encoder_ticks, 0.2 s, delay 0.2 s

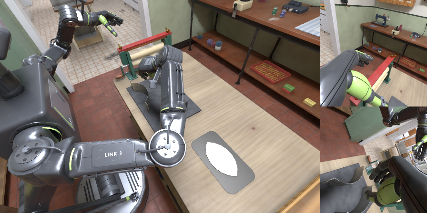R joints 85 27 -69 89 119 -71 -70, 458 25 225, 20 32 -92, -56 81 16, 25, tips 15 27 125, 21 67 125, 4 67 125, -12 67 122, -27 69 109. L joints 46 69 -5 134 52 -96 101, 453 339 349, 65 -35 -67, -59 -79 -16, 96, tips 15 12 123, 21 -106 124, 4 -106 125, -13 -107 122, -28 -104 102. Torso joints 365. Base. Camera 255 -518 691, 26 60 -76, 87 -49 -9
3014,2359,1262,3059,3399,1244,1247,25,15,27,125,21,67,125,4,67,125,-12,67,122,-27,69,109,2576,2830,1994,3571,2635,953,3194,96,15,12,123,21,-106,124,4,-106,125,-13,-107,122,-28,-104,102,365,0,0,2048

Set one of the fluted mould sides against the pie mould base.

2993,2260,1258,2927,3415,1110,1034,25,15,27,125,21,67,125,4,66,125,-12,67,122,-27,69,109,2576,2829,1994,3572,2635,953,3194,96,15,12,123,21,-106,124,4,-106,125,-13,-107,122,-28,-104,102,365,0,0,2048
